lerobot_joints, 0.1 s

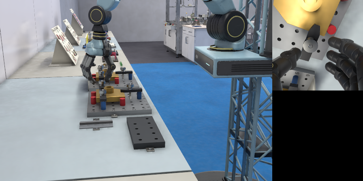R joints -18 30 -21 119 22 29 -42, 644 8 102, 8 1 -100, 92 39 8, 52, tips 0 -46 178, 30 29 178, 0 29 178, -30 29 178. Torso joints 536. Base. Camera 521 1416 427, -4 -96 -27, -100 4 -1
{"j1.pos": -18.2, "j2.pos": 29.9, "j3.pos": -21.1, "j4.pos": 119.2, "j5.pos": 22.2, "j6.pos": 29.4, "j7.pos": -42.2, "grip.pos": 34, "thumb_x.pos": 0.0, "thumb_y.pos": -46.3, "thumb_z.pos": 178.0, "index_x.pos": 30.3, "index_y.pos": 28.9, "index_z.pos": 178.0, "middle_x.pos": 0.0, "middle_y.pos": 28.8, "middle_z.pos": 178.3, "ring_x.pos": -30.3, "ring_y.pos": 28.7, "ring_z.pos": 177.8, "t1.pos": 536.4, "forward.pos": 0.0, "left.pos": 0.0, "turn_left.pos": 0.0}

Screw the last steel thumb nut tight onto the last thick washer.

{"j1.pos": -17.6, "j2.pos": 30.0, "j3.pos": -20.9, "j4.pos": 119.2, "j5.pos": 22.5, "j6.pos": 29.4, "j7.pos": -42.5, "grip.pos": 24, "thumb_x.pos": 0.0, "thumb_y.pos": -31.2, "thumb_z.pos": 176.4, "index_x.pos": 30.3, "index_y.pos": 28.1, "index_z.pos": 178.0, "middle_x.pos": 0.0, "middle_y.pos": 27.9, "middle_z.pos": 178.3, "ring_x.pos": -30.3, "ring_y.pos": 28.0, "ring_z.pos": 177.8, "t1.pos": 536.6, "forward.pos": 0.2, "left.pos": 0.0, "turn_left.pos": -0.1}
